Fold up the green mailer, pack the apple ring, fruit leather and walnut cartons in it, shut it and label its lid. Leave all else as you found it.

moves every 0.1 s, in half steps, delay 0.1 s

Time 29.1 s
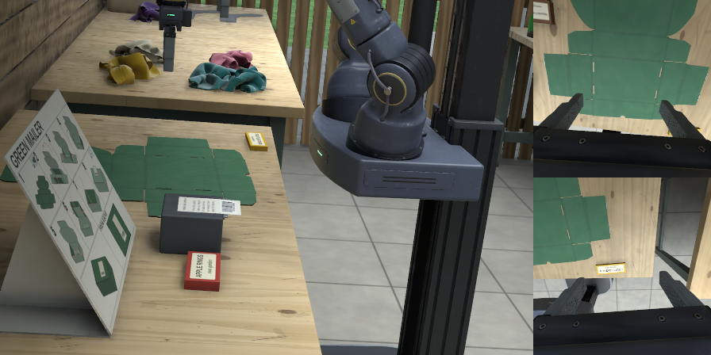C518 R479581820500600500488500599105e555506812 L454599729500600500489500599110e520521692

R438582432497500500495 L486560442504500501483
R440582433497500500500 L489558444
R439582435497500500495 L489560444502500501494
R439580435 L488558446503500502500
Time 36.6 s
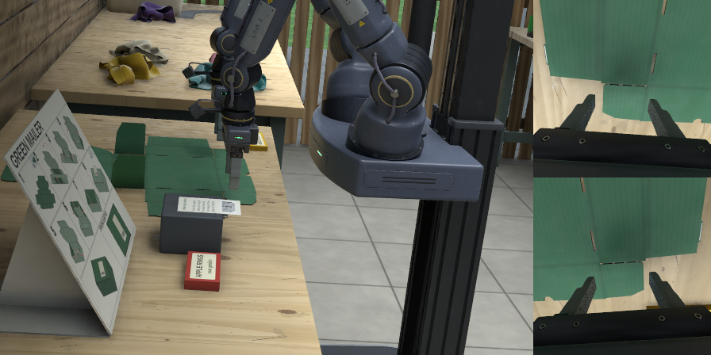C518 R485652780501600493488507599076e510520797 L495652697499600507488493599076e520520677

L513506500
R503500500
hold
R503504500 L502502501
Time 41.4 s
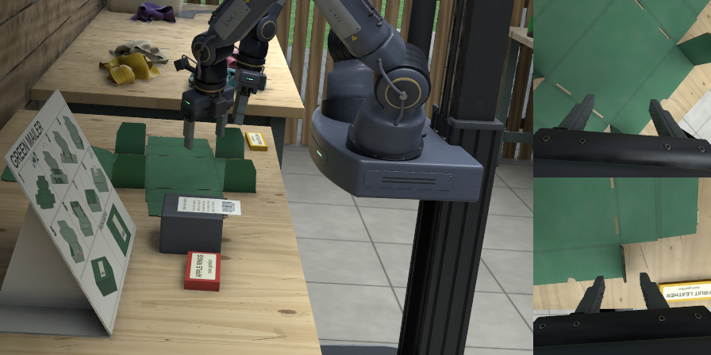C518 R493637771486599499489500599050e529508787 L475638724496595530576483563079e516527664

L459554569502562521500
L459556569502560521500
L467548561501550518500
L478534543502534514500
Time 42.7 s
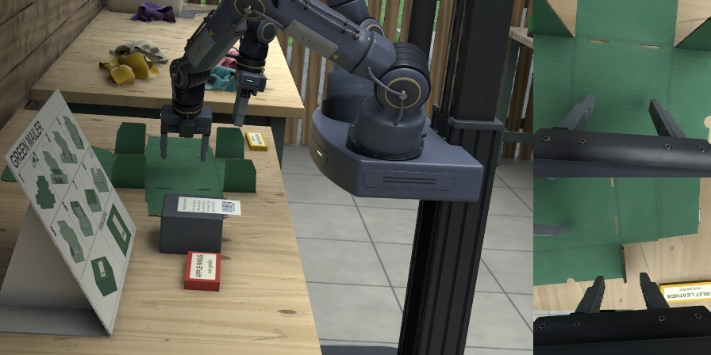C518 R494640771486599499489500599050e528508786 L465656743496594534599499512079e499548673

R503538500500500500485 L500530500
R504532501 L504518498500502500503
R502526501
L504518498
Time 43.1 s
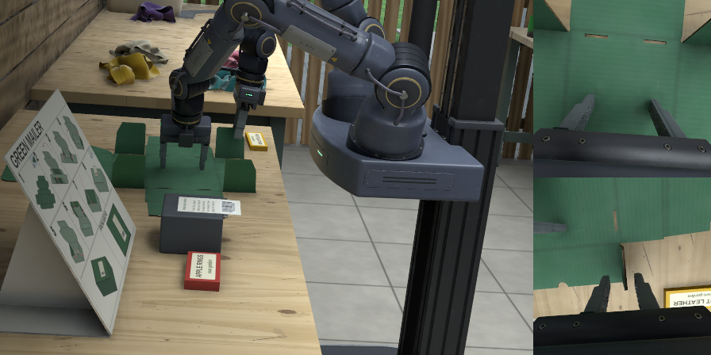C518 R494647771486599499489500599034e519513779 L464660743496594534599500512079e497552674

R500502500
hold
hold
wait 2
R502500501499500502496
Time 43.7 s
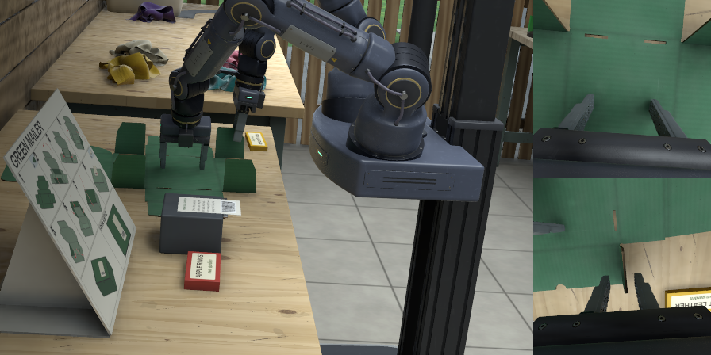C518 R494649771486599499489500599034e517514777 L464660743496594534599500512079e497552674

hold
R500498500500500500500
hold
hold
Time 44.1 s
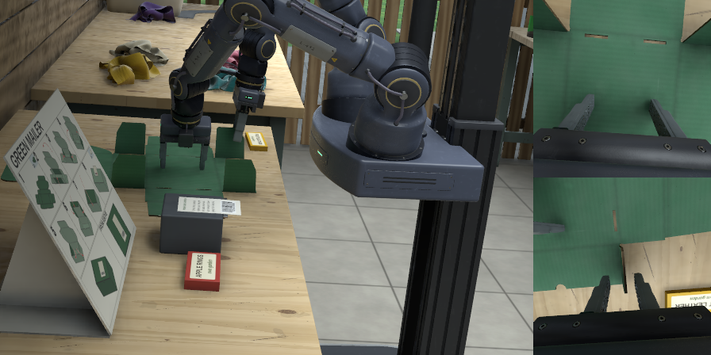C518 R494649771486599498489500599034e517514777 L464660743496594534599500512079e497552674

R503500500500500500496
hold
R502500501500500500496
hold
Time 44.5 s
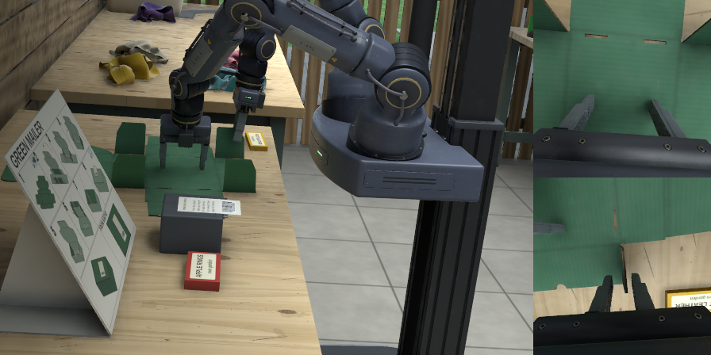C518 R494649771486599498489500599022e517514777 L464660743496594534599500512079e497552674

R500498500500500500496
hold
R501498498500500500496
hold
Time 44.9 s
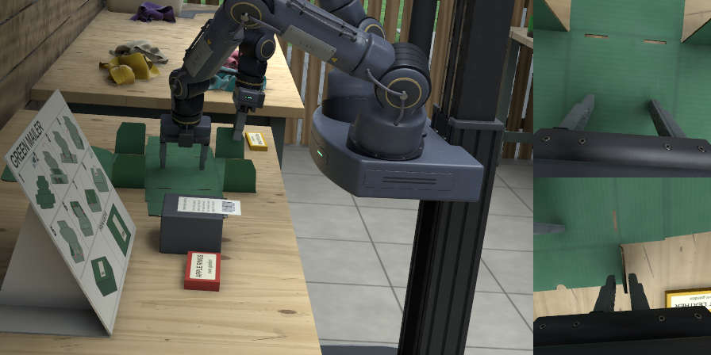C518 R494649771486599498489500599018e517514777 L464660743496594534599500512079e497552674

R502500501500500500496
R502500501
R502500501500500500497
hold
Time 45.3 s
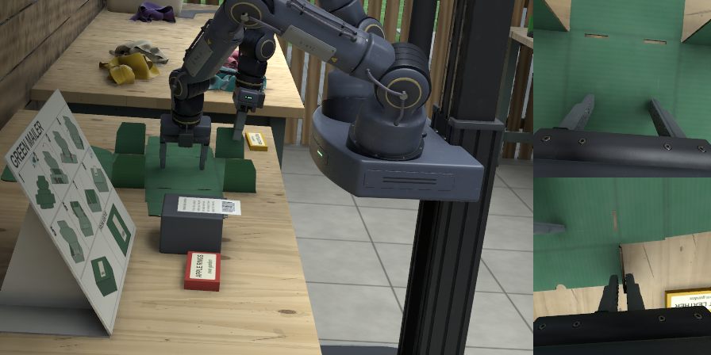C518 R494649771486599498489500599005e517514777 L464660743496594534599500512079e497552674

R502498501500500500497
hold
R502498501
R493494500
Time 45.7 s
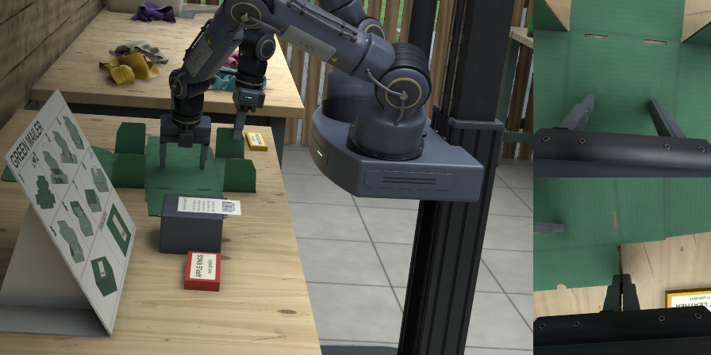C518 R494649771486599498488500599002e517514778 L464660743496594534599500512079e497552674

R481486498
R465478497500500500505
R452474494500502500500
R442476491500502497505 L507518498498502499500
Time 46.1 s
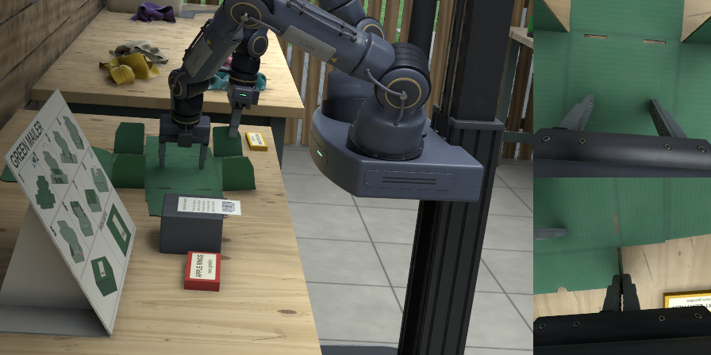C518 R491647771490599499488500599003e517514782 L464660743496594534599500513080e497552674

R434484488500502497500
R431496489500502493505
R434508488500502493500
R436522490501502488500
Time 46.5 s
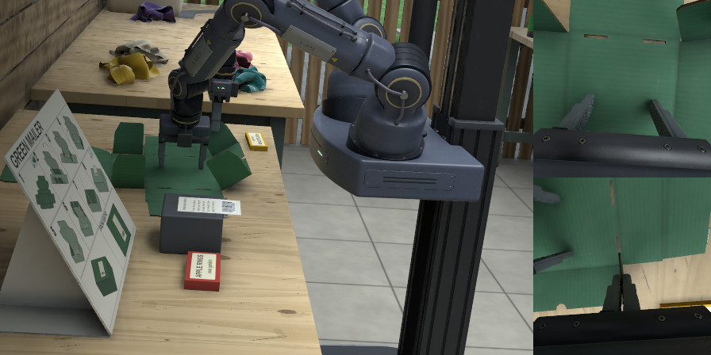C518 R480644770497600500488500599003e514516789 L463660743495594534599500513080e497552674

R440532490502502487500
R449542492502502487500
R460546493502502484500
R472548494501502488500
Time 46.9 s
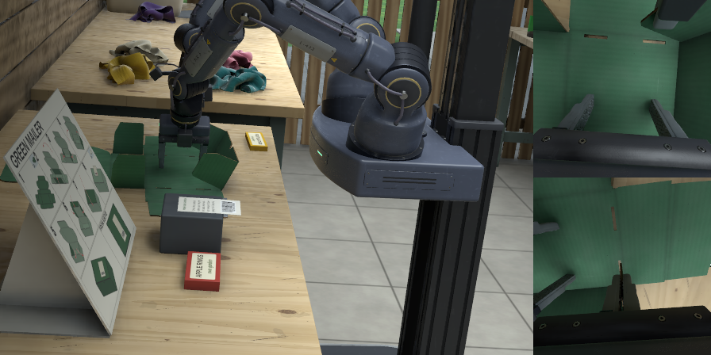C518 R468649768510599501488500599002e503526789 L463660743495594535599500513080e497552674

R485546496502502491500
R497536498502500494500
R506524499
hold
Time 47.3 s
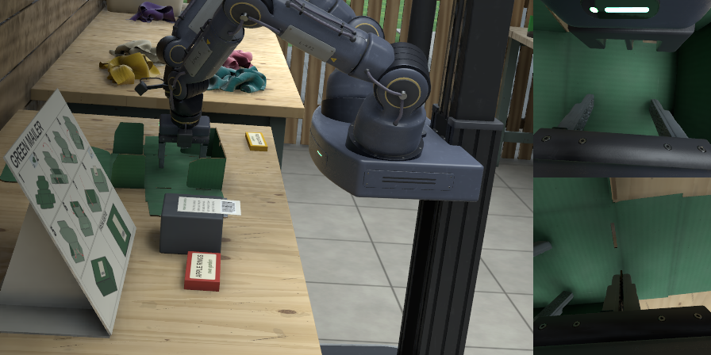C518 R463656767518598502488500599003e495534787 L463660743495594535599500513080e497552674

hold
hold
R502498501500500500500
hold
hold
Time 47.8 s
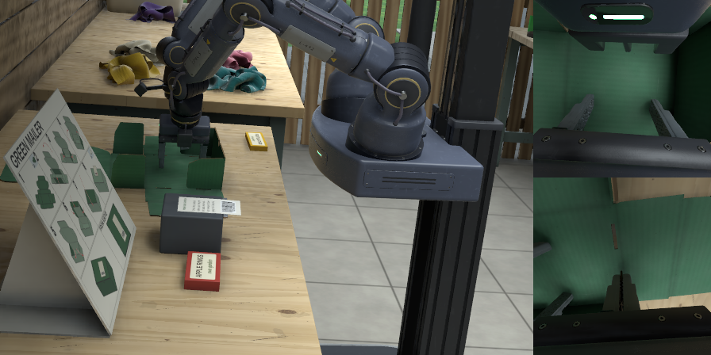C518 R463656767517599502488500599002e495535787 L463660743495594535599500513080e497552674

hold
R501500498501500498531 L510518497
hold
hold
hold
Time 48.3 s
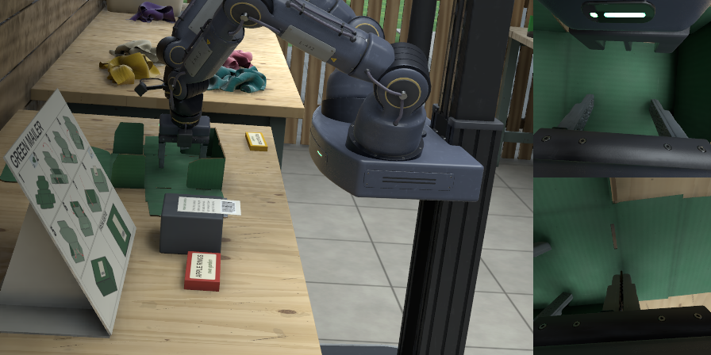C518 R463656767517599502488500599003e495535787 L463660743495594535599500513080e497552674

hold
hold
R503498500
R504470501
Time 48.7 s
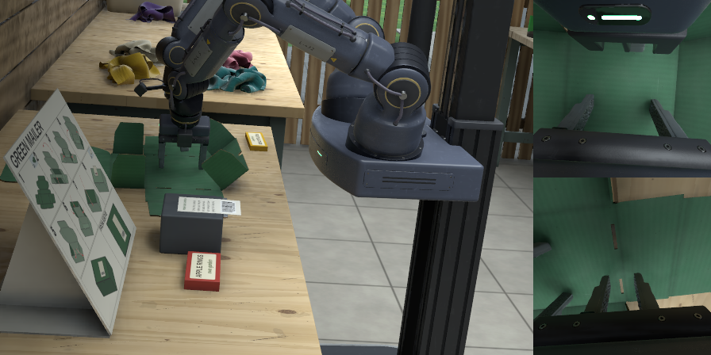C518 R463656767517598502488500599033e494535787 L463660743495594535599500513080e497552674

R509432502
R496408499499502502500
R474408495499500504505
R439436492498500509500
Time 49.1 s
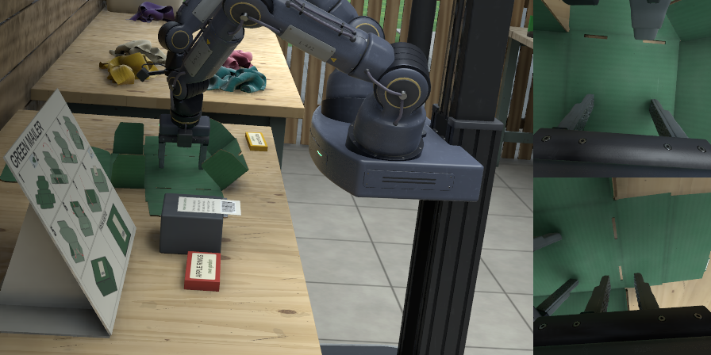C518 R464645767517599502489500599033e501528789 L463660743495594535599500513080e497552674

R408470486498500513509
R389496485499500514500
R385502484498500516496
R400520488498500516500
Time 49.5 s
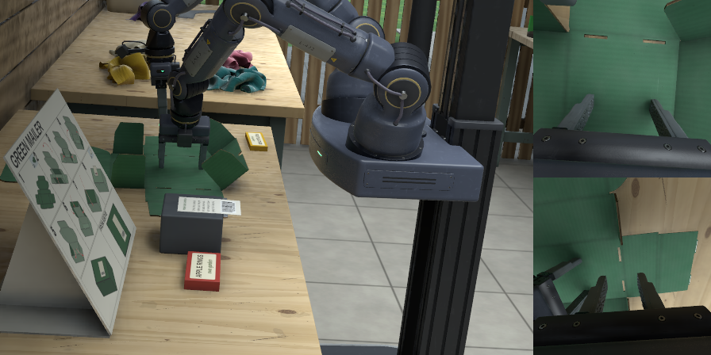C518 R446636765509600501488500599042e499529787 L463660743495594535599500513080e497552674

R423546490499500512500
R453560493500500507500
R480562497
R499540502499500504495
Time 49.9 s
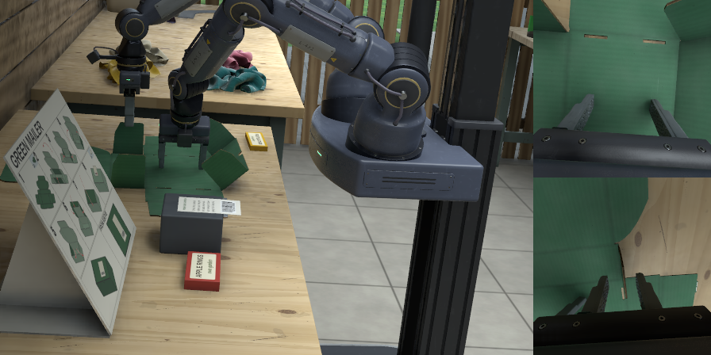C518 R429644763501600500489500599038e490541784 L463660743495594535599500513080e497552674

R503518500
hold
R501500498500500500500
hold
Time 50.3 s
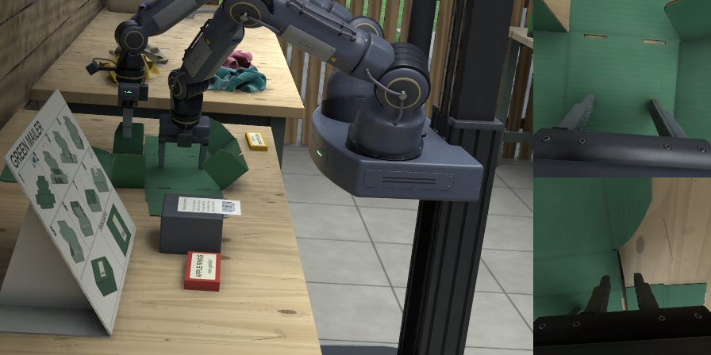C518 R429650763500600500489500599033e489544783 L463660743495594535599500513080e497552674

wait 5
R500500500500500500496
hold
hold
hold
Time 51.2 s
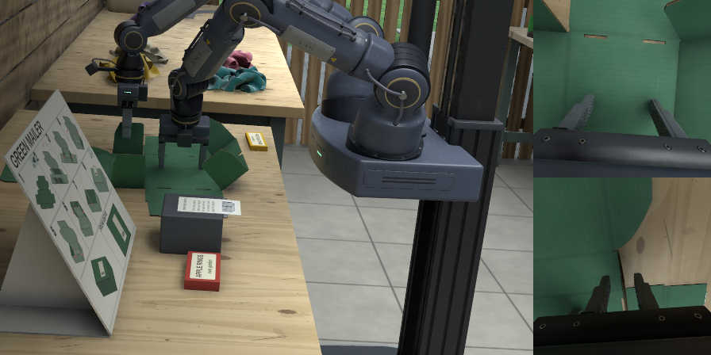C518 R429650763500600500489500599033e488544783 L463660743495594535599500513080e497552674

hold
R503498500500500500496
hold
R503498500500500500496
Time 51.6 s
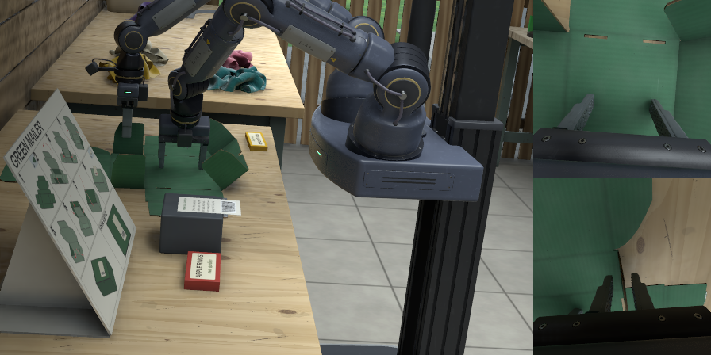C518 R429650763500600500489500599025e488544783 L463660743495594535599500513080e497552674

hold
R500500500500500500496
hold
R503500500500500500496
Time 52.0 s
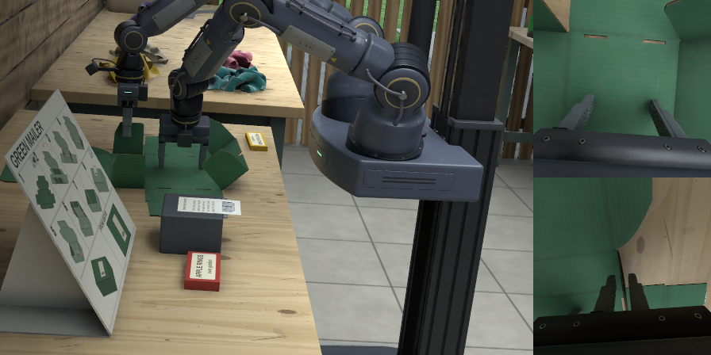C518 R429650763500600500489500599017e488544783 L463660743495594535599500513080e497552674

R503498500
R501498498500500500496
R500498500
R503500500500500500497
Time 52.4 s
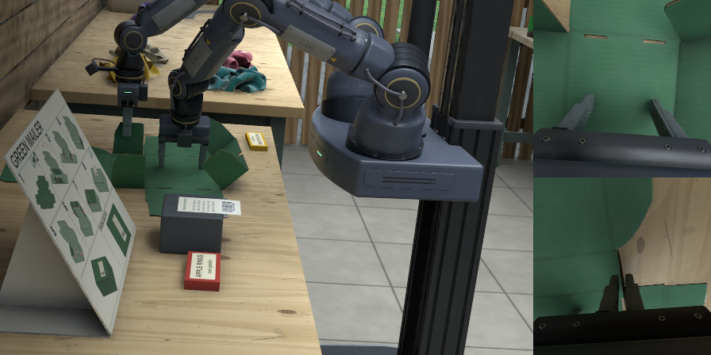C518 R429650763500600500489500599009e488544783 L463660743495594535599500513080e497552674

hold
R500500503502500501497
hold
hold
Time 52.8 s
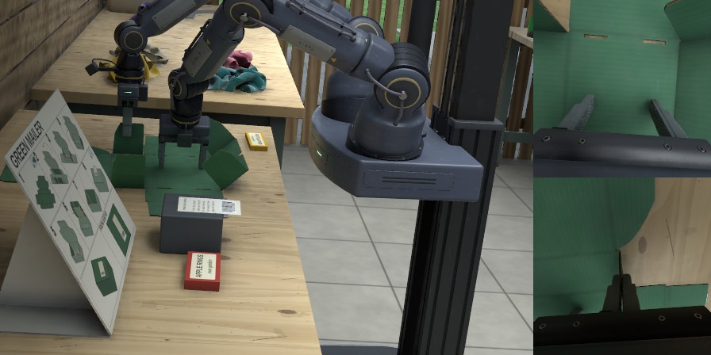C518 R429650763500600499488501599002e488544783 L463660743495594535599500513080e497552674

R504496505502502501505
R514490505
R525482506
R537476507
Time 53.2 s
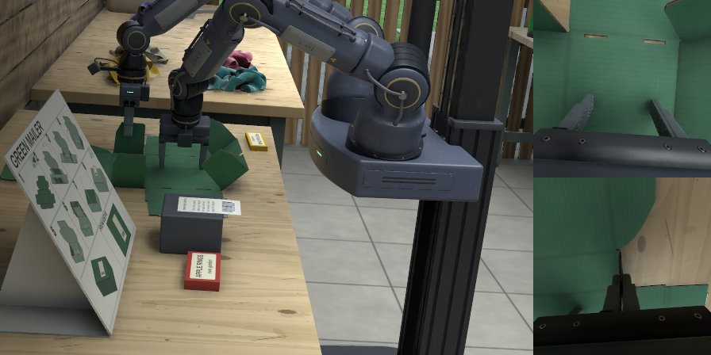C518 R430649763498600500488500599002e489543784 L464660743496594535599500511080e497552674

R546472505
R552478504
R556484505
R559492504498500499500
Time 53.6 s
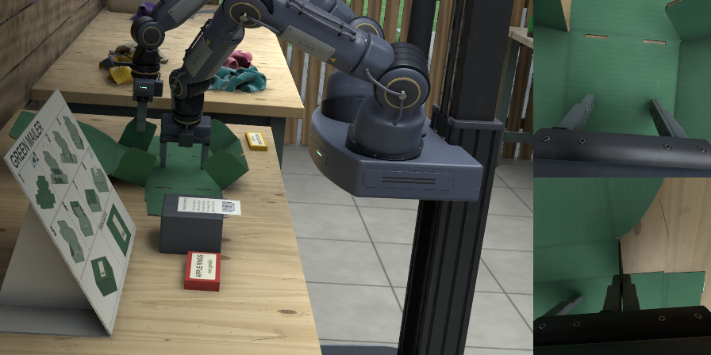C518 R438646765497600500489500599003e494536785 L464660744497594535599500510081e497552674

R562500504499498502500
R562508504499498502505
R559518504500498503500
R555526503500498503500
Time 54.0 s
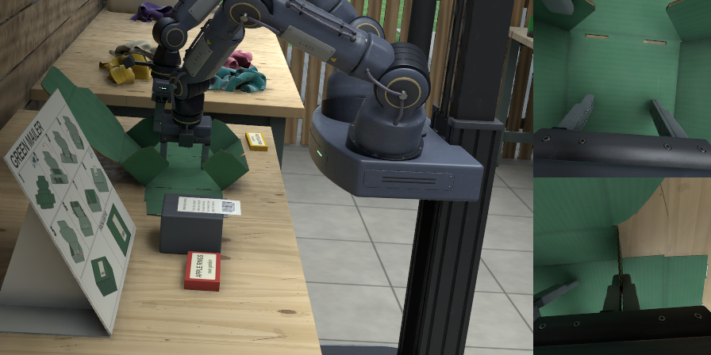C518 R446646766492600499490500599002e499529786 L465660744497594535599500510081e497552674

R552532504500498500500
R543536502
R533538502
R522540501500498493505
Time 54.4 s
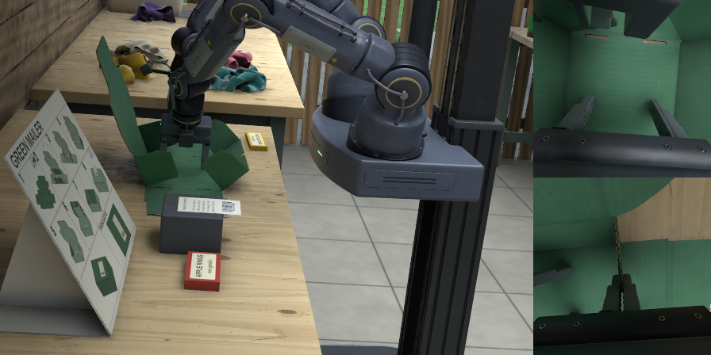C518 R455651767487599499489500599003e501527784 L465660744496594535599500510081e497552674

R513540500
R504528498
hold
hold
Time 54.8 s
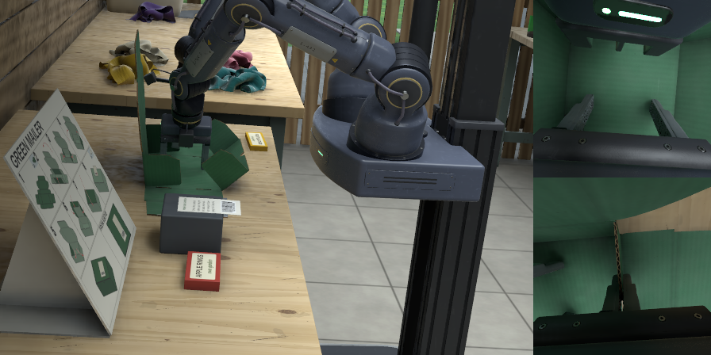C518 R458656767489599499489500599003e499529783 L465660744496594535599500510081e496552674

hold
R497510498500500500490 L500468493
L503420490498492499493
L519390482496476502500
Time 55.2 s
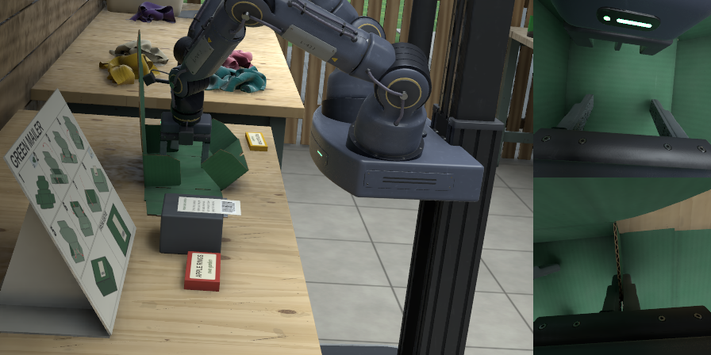C518 R457656767488599499489500599003e499530783 L465659743497594534599499511081e497551673

L543404462492456504484
L557422450490440507500
L562444444490432507479
L561460441492430507500
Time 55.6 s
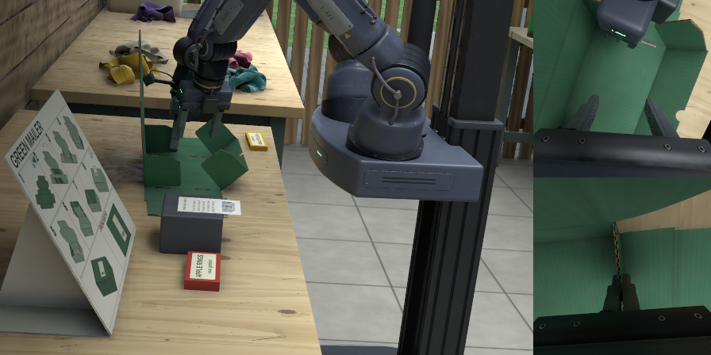C518 R457656766488599499489500599002e499530783 L473637734483595526590505544060e513528675

L557474443497430508496
L558488446503428510500
L556498452509430512496
L556504452510430513500
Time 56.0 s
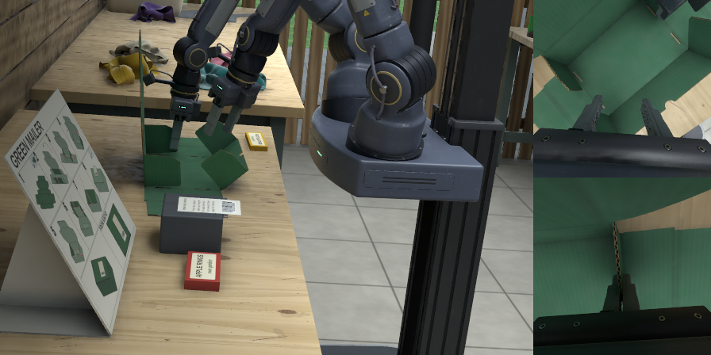C518 R457656766488599499489500599002e499530783 L485633723467594513557509582051e534511690

L553506452512430514496
L547510453511430516500
L537520453511434516497
L507552460509448512500
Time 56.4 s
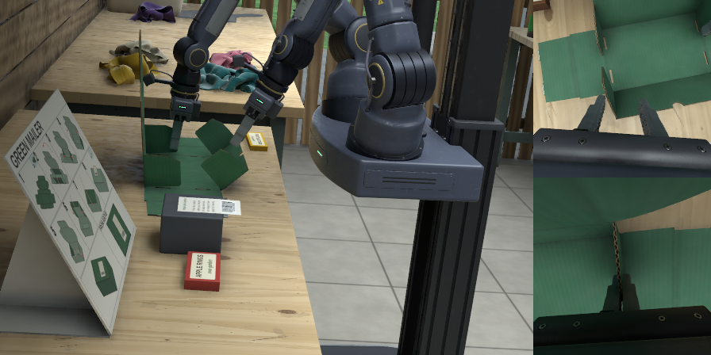C518 R457656766488599499489500599002e499530782 L495635713454589501509503600044e552510715

L477584471506468509500
L454604481502486504500
L447602488500496500500
L443566490
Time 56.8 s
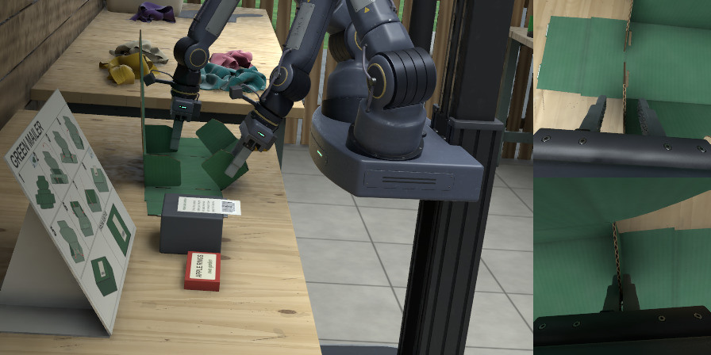C518 R457656766488599499489500599002e499530782 L491649708450586495489500599044e542528736

L443526493501500498497
L443504493502502494500
L443504493501502488500
L443508493501500488500
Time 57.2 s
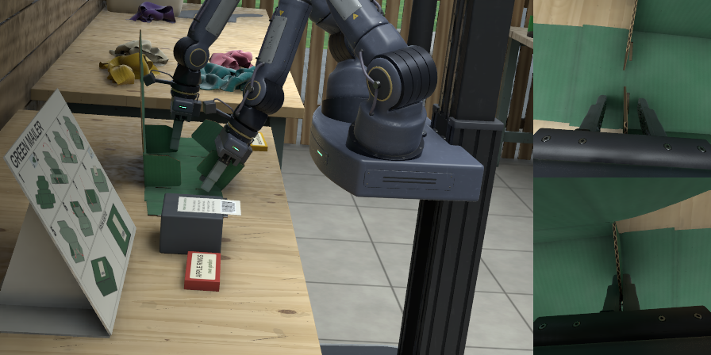C518 R457656766488599499489500599002e499530782 L477658706453588495489499599041e527535732

R504506501 L449508495502500491491
R506504502499500502500 L460508500500500493500
R510500503499500504500 L467506501500500493468
R510498503499502504500 L482504501
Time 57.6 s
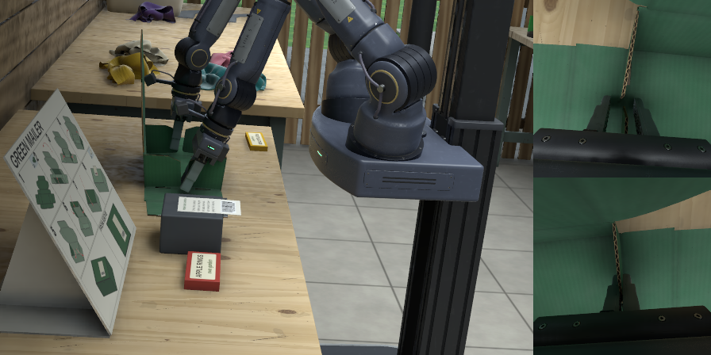C518 R457657767486599498489500599002e499529782 L467659706460592496488500599026e518533718

R506498499
hold
hold
L503508500
L503516500
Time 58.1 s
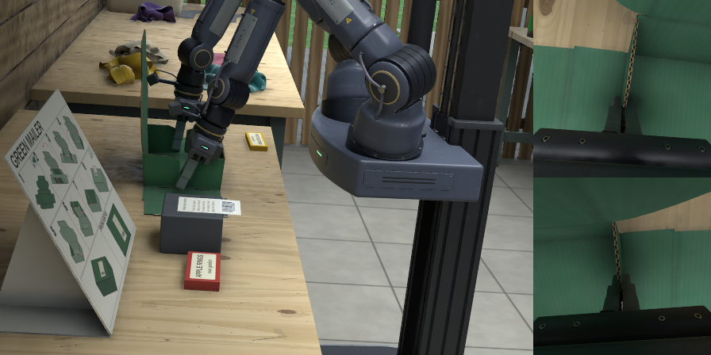C518 R458657767486599498490500599002e500529782 L465660706461592496489500599003e516532715

hold
hold
R500494497499498502524
R501482498500498503527
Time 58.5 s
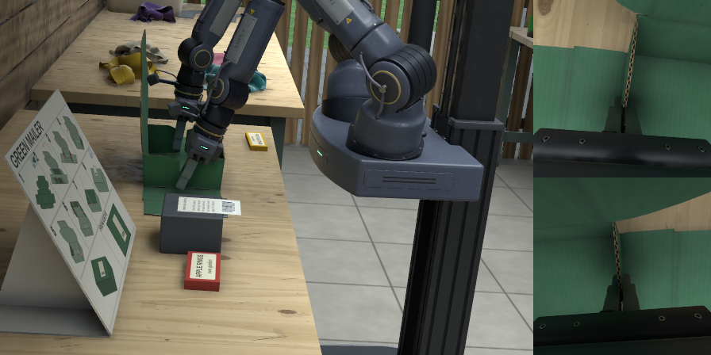C518 R458657767486599499490500600002e499529782 L465660706462592496489499599003e515533714

R508442499
R514404505497500500540
R515402531491502496540
R515436574491504486540
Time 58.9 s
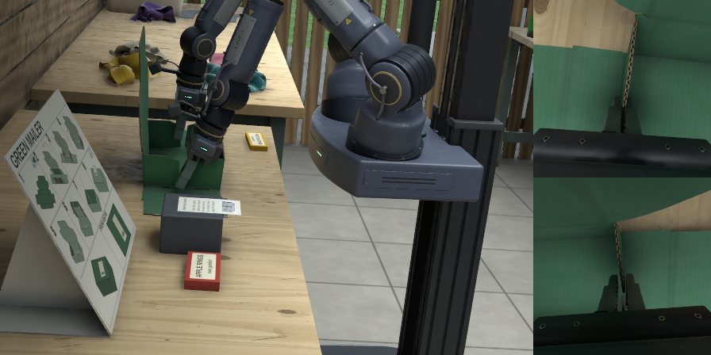C518 R459650767485599501489498599011e506522783 L465660706461592500490495599003e515532713

R509476599492504481533
R506504609493502480523
R503540600495502484500
R500564587
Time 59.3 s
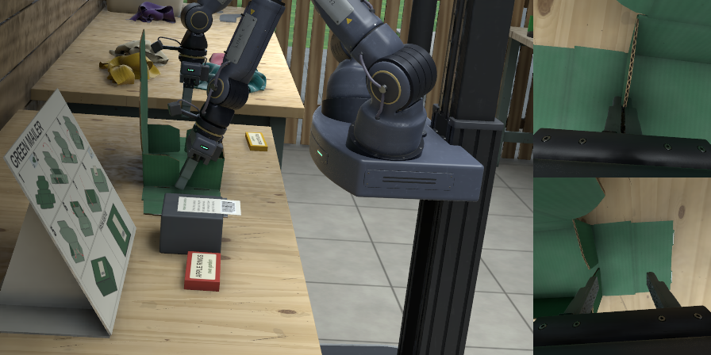C518 R461639785496600494492505600070e512520802 L465660706461592496489499599003e515533714

R499566562500500497500
R499552542
R500528520
R501508506
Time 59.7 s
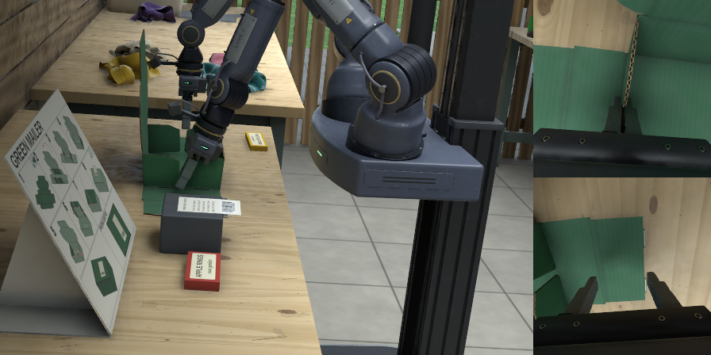C518 R461651799501600493492507599070e505529810 L465660706461592496489499599003e515533714

hold
hold
hold
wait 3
R501522498
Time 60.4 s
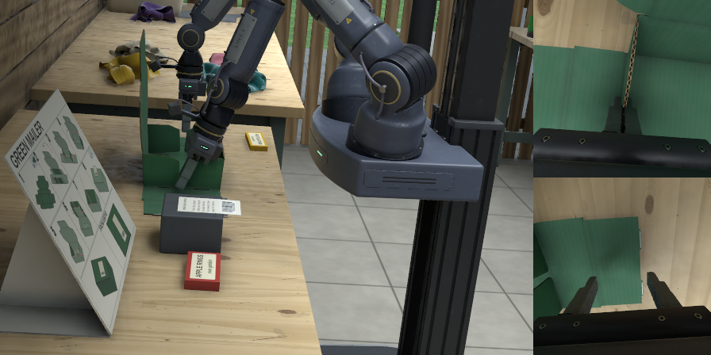C518 R461653801500600493492507599070e505530810 L465660706461592496489499599003e515533714

R501542498
R500540500
R500520500
R501510498
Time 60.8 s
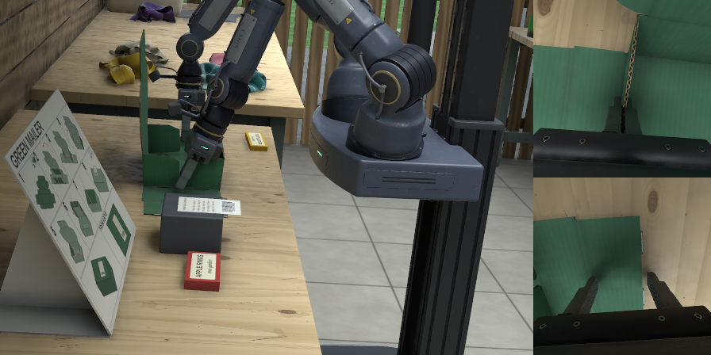C518 R461660801501600493492507599070e501534810 L465660706461592496489499599003e515533714

hold
R503500492
R504500485
R503500480
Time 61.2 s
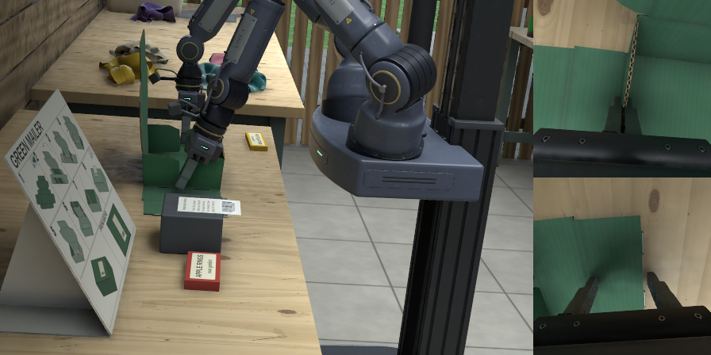C518 R461661800500600493492507599070e500534810 L465660706461592496489499599003e515533714

R502498481
R501486486
R504472485 L504516498
R504458478
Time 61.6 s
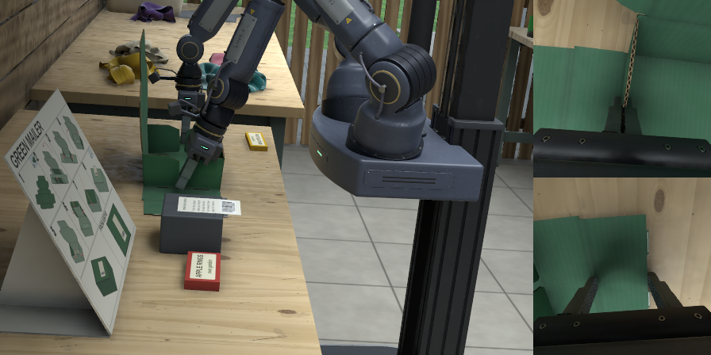C518 R461660799500600494493506600071e500534808 L465660706461592496489499599003e515533714

R506452472 L504516498
R506450462
R506454455
R507458448
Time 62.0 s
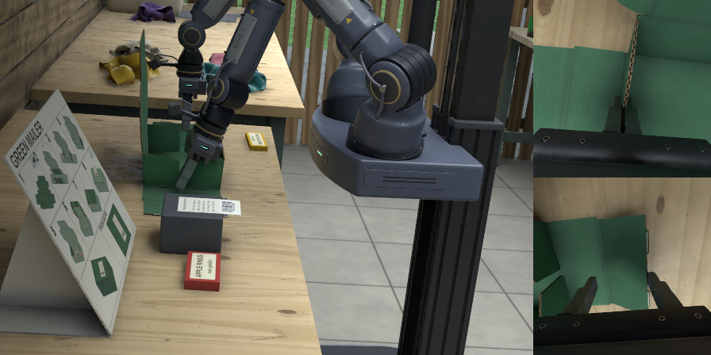C518 R461650796500600495493505600072e505527806 L465660706461592496489500599003e515533714

R507468450
R502494491
R497520540
R496544559
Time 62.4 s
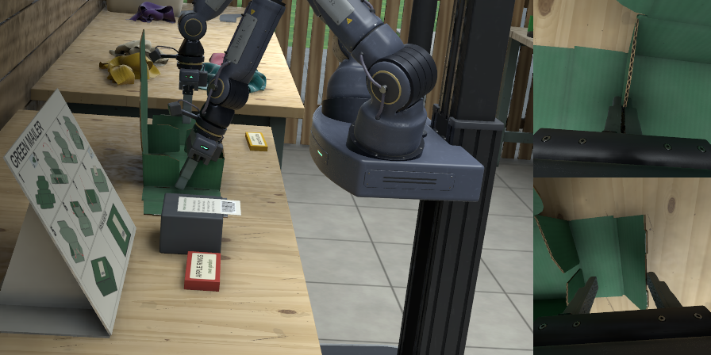C518 R462645790500600495492505600070e508524803 L465660706461592496489499599003e515533714

R497556548
R499560524
R500550503
R504524485
